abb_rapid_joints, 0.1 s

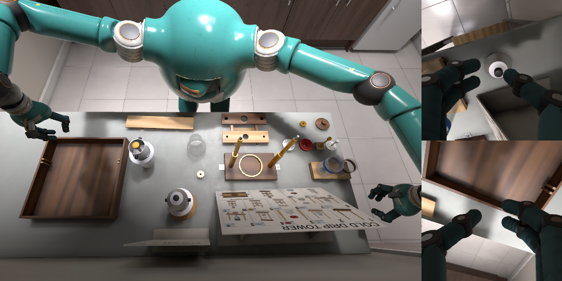R joints 104 115 -68 113 110 -94 85, 391 -440 209, 0 -1 -100, 51 -86 1, 23, tips 0 -21 145, 12 20 147, -12 19 147. L joints 107 86 -93 45 -70 86 -34, 531 625 121, -1 0 -100, 97 -25 -1, 27, tips 0 23 146, 12 -21 147, -12 -21 147. Torso joints 393. Base. Camera 655 71 812, -41 -1 -91, -7 100 2
T_ROB_R: MoveAbsJ [104.2,114.6,-67.9,113.3,109.8,-94.2,85.2], vmax, fine, tool0;
T_ROB_R: g_MoveTo 23.3;
T_ROB_R: Set_thumb [0.0,-20.8,145.5];
T_ROB_R: Set_index [11.5,19.7,146.5];
T_ROB_R: Set_middle [-11.5,19.4,146.6];
T_ROB_L: MoveAbsJ [106.8,86.3,-93.1,44.8,-69.9,86.2,-33.7], vmax, fine, tool0;
T_ROB_L: g_MoveTo 26.7;
T_ROB_L: Set_thumb [0.0,22.5,145.5];
T_ROB_L: Set_index [11.5,-21.1,146.5];
T_ROB_L: Set_middle [-11.5,-21.4,146.6];
Set_torso [392.9];
Set_base [0.0,0.0,0.0];

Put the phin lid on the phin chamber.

T_ROB_R: g_MoveTo 22.8;
T_ROB_R: Set_thumb [0.0,-20.9,145.4];
T_ROB_R: Set_index [11.5,19.8,146.5];
T_ROB_R: Set_middle [-11.5,19.6,146.4];
T_ROB_L: MoveAbsJ [106.4,86.5,-93.1,46.1,-69.9,85.6,-33.3], vmax, fine, tool0;
T_ROB_L: g_MoveTo 26.6;
T_ROB_L: Set_thumb [0.0,22.2,145.1];
T_ROB_L: Set_index [11.5,-21.4,146.5];
T_ROB_L: Set_middle [-11.5,-21.9,146.5];
